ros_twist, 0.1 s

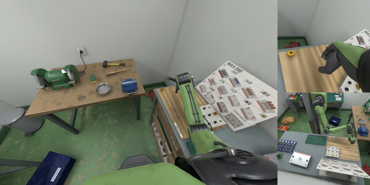R 553 -389 103, 0 -1 -100, 67 -74 1, 33, tips 15 23 124, 24 71 126, 7 71 125, -10 40 66. Base. Camera 126 -12 648, 63 -10 -77, -15 -99 0

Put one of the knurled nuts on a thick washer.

twist: {linear: {x: 0.000, y: 0.000, z: 0.000}, angular: {x: 0.00, y: 0.00, z: 0.00}}
gripper: {position: 0.033}
thumb: {thumb_x: 0.000, thumb_y: 0.000, thumb_z: 0.000}
index: {index_x: 0.000, index_y: 0.000, index_z: 0.000}
middle: {middle_x: 0.000, middle_y: 0.000, middle_z: 0.000}
ring: {ring_x: 0.000, ring_y: 0.000, ring_z: 0.000}
cmd_vel: {linear: {x: 0.000, y: 0.000}, angular: {z: 0.33}}
